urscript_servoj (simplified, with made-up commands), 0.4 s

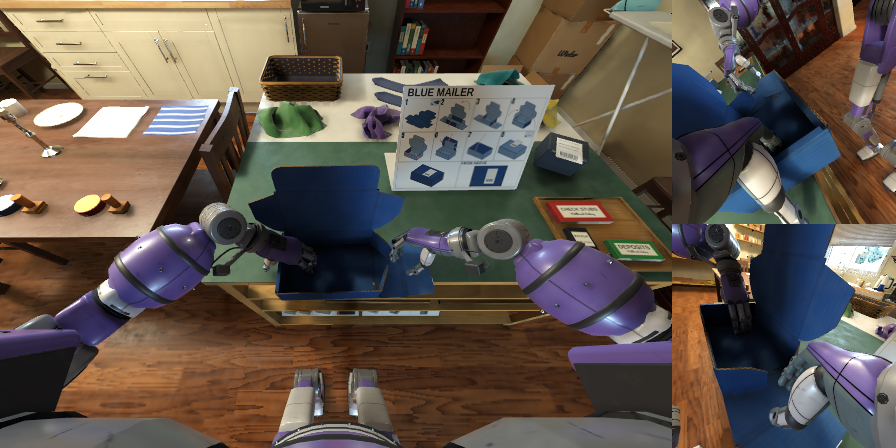R joints 14 57 -29 112 78 -47 -12, 321 -169 48, -24 29 -93, 76 65 0, 34, tips 15 23 125, 21 71 126, 4 72 125, -12 72 122. L joints 27 43 -39 109 66 -68 -51, 321 122 20, 1 7 -100, -3 100 7, 96, tips 15 13 123, 21 -105 125, 5 -103 124, -12 -107 121. Torso joints 515. Base. Head 0 57. Camera 100 0 577, 54 0 -84, 0 -100 0
right: servoj([0.2488, 0.9864, -0.5072, 1.9527, 1.3568, -0.8283, -0.2076])
right: rq_move(166)
right: set_thumb([0.015, 0.023, 0.125])
right: set_index([0.021, 0.071, 0.126])
right: set_middle([0.004, 0.072, 0.125])
right: set_ring([-0.012, 0.072, 0.122])
left: servoj([0.4664, 0.7461, -0.6868, 1.9097, 1.1528, -1.1928, -0.8929])
left: rq_move(0)
left: set_thumb([0.015, 0.013, 0.123])
left: set_index([0.021, -0.105, 0.125])
left: set_middle([0.005, -0.103, 0.124])
left: set_ring([-0.012, -0.107, 0.121])
set_torso([0.515])
set_base([0.000, 0.000, 0.0000])
set_head([-0.0003, 0.9991])

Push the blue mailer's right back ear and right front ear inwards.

right: servoj([0.2541, 0.9847, -0.5077, 1.9498, 1.3593, -0.8330, -0.2090])
right: rq_move(165)
left: servoj([0.4695, 0.7342, -0.6990, 1.8869, 1.1350, -1.1912, -0.8961])
left: set_thumb([0.015, 0.012, 0.123])
left: set_index([0.021, -0.106, 0.124])
left: set_middle([0.003, -0.109, 0.125])
set_base([0.000, 0.000, -0.0001])
